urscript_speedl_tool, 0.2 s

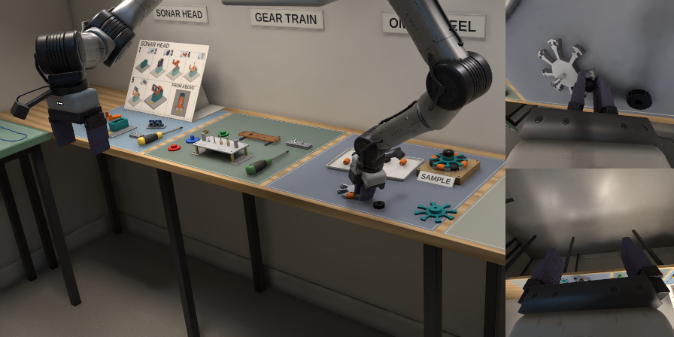R -371 396 1135, 0 100 0, -79 0 62, 94. L 213 760 1537, -12 93 35, 30 37 -88, 17. Base. Camera 1600, -4 39 92, 99 11 0

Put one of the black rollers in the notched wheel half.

speedl(in_tool([0.000, 0.000, 0.000, 0.00, 0.00, 0.00]), a=5) # right
rq_move(0) # right
speedl(in_tool([0.000, 0.000, 0.000, 0.00, 0.00, 0.00]), a=5) # left
rq_move(183) # left
set_base([0.000, 0.000, 0.00])
